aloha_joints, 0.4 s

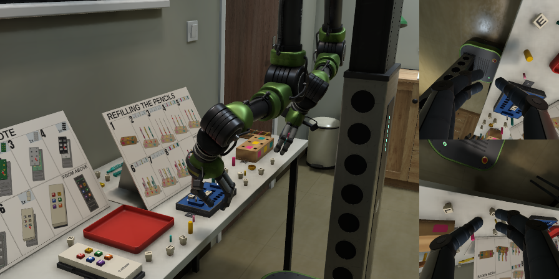R joints -96 -26 110 -29 -104 -12, 150 -1 86, 28 36 -89, -45 87 22, 18, tips 0 -18 146, 12 18 146, -12 16 146. L joints 85 -10 99 33 -97 111, 145 469 89, -12 -32 -94, 98 12 -17, 18, tips 0 18 146, 12 -17 147, -12 -17 147. Torso joints 762. Base. Camera -334 1417 604, 44 -84 -31, -88 -47 1
[1.490, -0.170, 1.736, 0.580, -1.690, 1.945, 0.14, 0.000, 0.018, 0.146, 0.012, -0.017, 0.147, -0.012, -0.017, 0.147, -1.676, -0.456, 1.927, -0.502, -1.823, -0.214, 0.15, 0.000, -0.018, 0.146, 0.012, 0.018, 0.146, -0.012, 0.016, 0.146, 0.762, 0.000, 0.000, 0.000]

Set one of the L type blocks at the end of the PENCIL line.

[1.495, -0.178, 1.748, 0.581, -1.694, 1.942, 0.14, 0.000, 0.018, 0.146, 0.012, -0.017, 0.147, -0.012, -0.017, 0.146, -1.685, -0.463, 1.932, -0.500, -1.823, -0.204, 0.14, 0.000, -0.018, 0.146, 0.012, 0.017, 0.146, -0.012, 0.017, 0.146, 0.762, 0.039, 0.066, 0.000]
